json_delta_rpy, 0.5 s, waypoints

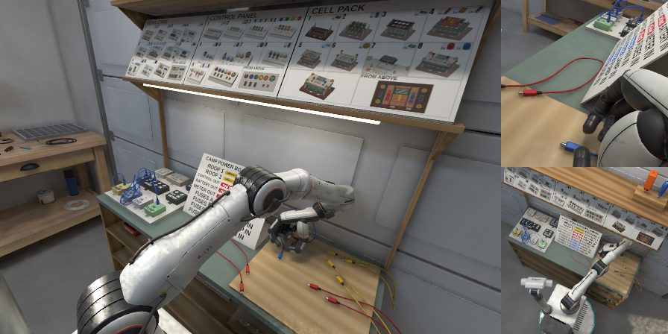R 592 -109 42, -38 3 -92, -7 100 6, 9, tips 24 45 154, 25 89 157, 9 61 105, -14 57 94, -30 56 84. Base. Camera -46 -326 662, 78 48 -40, 54 -84 6

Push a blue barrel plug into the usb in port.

{"arm": {"position": {"x": -9.7, "y": 5.7, "z": -35.5}, "rotation": {"roll": -3.8, "pitch": 5.5, "yaw": 3.6}, "thumb": {"thumb_x": 0.1, "thumb_y": -0.5, "thumb_z": 0.4}, "index": {"index_x": -0.2, "index_y": -0.2, "index_z": -0.2}, "middle": {"middle_x": -0.1, "middle_y": 0.2, "middle_z": 0.3}, "ring": {"ring_x": -0.1, "ring_y": -0.1, "ring_z": 0.0}, "little": {"little_x": -0.3, "little_y": 0.2, "little_z": -0.3}}, "base": {"forward": -0.1, "left": 0.1, "turn_left": 0.0}}
